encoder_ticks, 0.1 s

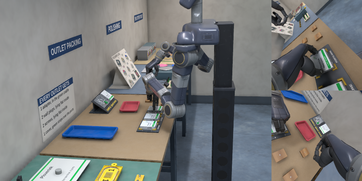R joints -69 -54 102 110 81 -81 -37, 346 -397 171, 1 0 -100, 87 49 0, 0, tips 17 39 106, 19 51 107, 6 43 69, -10 41 61, -21 40 55. L joints -32 17 -20 91 28 -77 -36, 295 -160 46, 0 0 -100, 0 100 0, 66, tips 14 -8 125, 23 -86 126, 6 -90 125, -10 -43 56, -22 -42 51. Torso joints 620. Base. Camera -10 1887 756, 20 -94 -28, -98 -19 -4
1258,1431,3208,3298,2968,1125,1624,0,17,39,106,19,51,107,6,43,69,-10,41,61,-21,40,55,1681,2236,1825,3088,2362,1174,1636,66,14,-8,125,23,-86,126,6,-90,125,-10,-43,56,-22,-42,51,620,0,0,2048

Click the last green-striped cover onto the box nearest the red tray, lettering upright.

1258,1431,3208,3298,2969,1125,1624,0,18,41,105,19,49,106,6,43,69,-10,42,61,-21,40,55,1680,2232,1825,3077,2361,1187,1632,51,17,-34,122,23,-74,125,6,-76,123,-10,-43,56,-22,-42,52,620,0,0,2048
